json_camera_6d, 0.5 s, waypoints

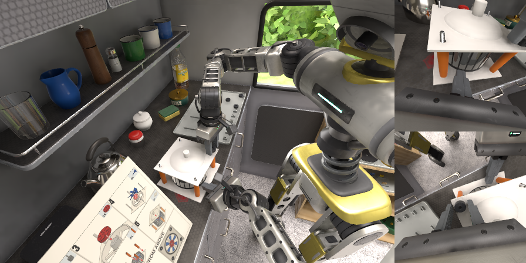R 53 58 718, 8 75 66, -54 59 -60, 35. L 30 192 705, -57 1 82, 71 -50 50, 0. Base. Camera 1491, -8 -75 -66
{"right": {"position": [0.053, 0.058, 0.718], "rotation": [0.835, 0.313, -0.453, -0.545, 0.586, -0.600], "gripper": 0.035}, "left": {"position": [0.030, 0.192, 0.705], "rotation": [-0.417, -0.865, -0.281, 0.708, -0.502, 0.497], "gripper": 0.000}, "base": [0.000, 0.000, 0.000]}

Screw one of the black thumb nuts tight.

{"right": {"position": [0.053, 0.058, 0.719], "rotation": [0.986, -0.154, 0.058, 0.145, 0.647, -0.749], "gripper": 0.000}, "left": {"position": [0.031, 0.202, 0.711], "rotation": [-0.446, -0.858, -0.256, 0.703, -0.512, 0.494], "gripper": 0.000}, "base": [0.000, 0.000, 0.000]}
